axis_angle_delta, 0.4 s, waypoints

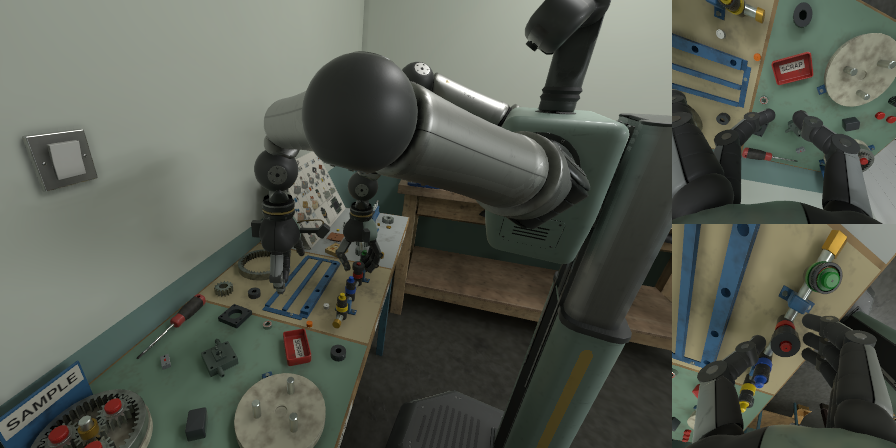R 422 81 77, 0 0 -100, -73 -69 0, 43, tips 0 -31 145, 23 29 146, 0 30 146, -23 29 146. L 469 361 172, -1 0 -100, -43 90 1, 20, tips 0 19 145, 23 -102 129, 0 -18 147, -23 -102 129. Base. Camera 120 790 553, 43 -80 -42, -88 -48 3

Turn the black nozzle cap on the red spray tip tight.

right position: -0.2 0.1 0.0; rotation: -0.01 0.00 1.00 50.3; gripper: 4.3; thumb: 0.0 0.0 0.0; index: 0.0 0.0 0.0; middle: 0.0 0.0 0.0; ring: 0.0 0.0 0.0
left position: 0.0 0.0 0.0; gripper: 2.0; thumb: 0.0 0.0 0.0; index: 0.0 0.0 0.0; middle: 0.0 0.0 0.0; ring: 0.0 0.0 0.0
base: 0.0 0.0 0.0
